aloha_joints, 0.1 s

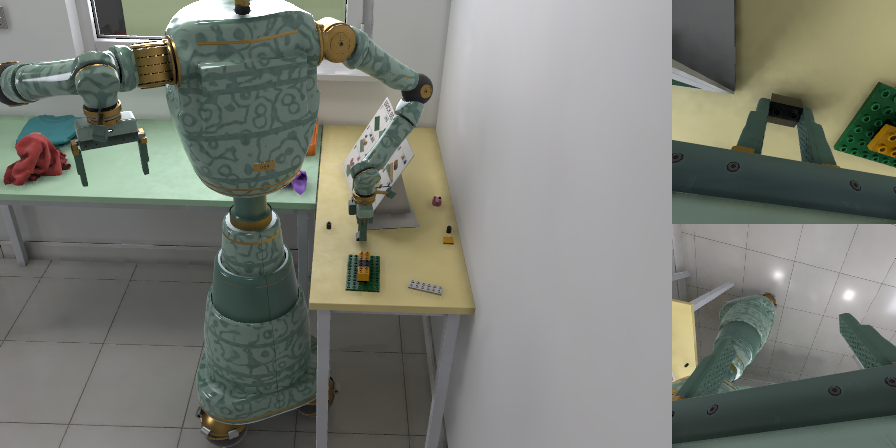R joints 112 77 -90 114 152 -134 87, 361 -391 527, 1 0 -100, 0 -100 0, 110. L joints 9 62 -82 109 35 -58 157, 124 314 30, -1 0 -100, 93 -37 -1, 30. Torso joints 476. Base. Camera 1621 -495 1233, -74 36 -57, 42 91 2
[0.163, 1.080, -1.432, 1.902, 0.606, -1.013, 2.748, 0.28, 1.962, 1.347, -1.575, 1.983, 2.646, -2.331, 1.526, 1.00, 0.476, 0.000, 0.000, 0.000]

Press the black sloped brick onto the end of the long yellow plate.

[0.233, 1.101, -1.473, 1.962, 0.654, -1.064, 2.522, 0.00, 1.962, 1.346, -1.576, 1.982, 2.646, -2.331, 1.526, 1.00, 0.476, 0.000, 0.000, 0.000]
